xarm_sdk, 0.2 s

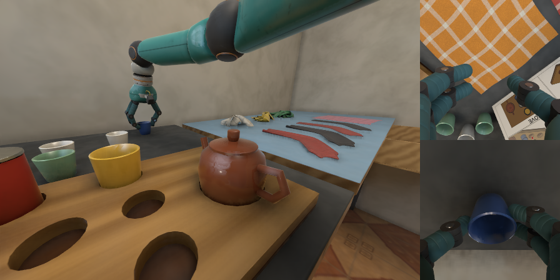R 760 -161 843, 29 3 -96, -10 99 0, 40, tips 0 -28 145, 12 27 147, -12 31 147. L 424 282 975, 1 0 -100, 69 72 1, 38, tips 0 28 146, 12 -27 147, -12 -27 147. Base. Head -35 17. Camera 170 -54 943, 78 -55 -29, -58 -81 0
right.set_servo_cartesian([759.6, -161.0, 843.1, 179.9, 17.1, -174.2])
right.set_gripper_position(268)
right.move_thumb(0.0, -28.0, 145.1)
right.move_index(11.5, 27.1, 146.5)
right.move_middle(-11.5, 30.5, 146.6)
left.set_servo_cartesian([424.4, 281.8, 974.7, 179.4, 0.4, 136.1])
left.set_gripper_position(254)
left.move_thumb(0.0, 27.8, 145.8)
left.move_index(11.5, -27.0, 146.6)
left.move_middle(-11.5, -27.0, 147.0)
base.move(0.0, 0.0, 0.0)
head.move(-35.4, 17.1)

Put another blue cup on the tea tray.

right.set_gripper_position(169)
right.move_thumb(0.0, -16.4, 142.0)
right.move_index(11.5, 19.8, 145.1)
right.move_middle(-11.5, 20.4, 144.2)
left.set_gripper_position(257)
left.move_thumb(0.0, 27.6, 145.7)
left.move_index(11.5, -27.5, 147.3)
left.move_middle(-11.5, -27.1, 146.9)
head.move(-35.3, 17.1)
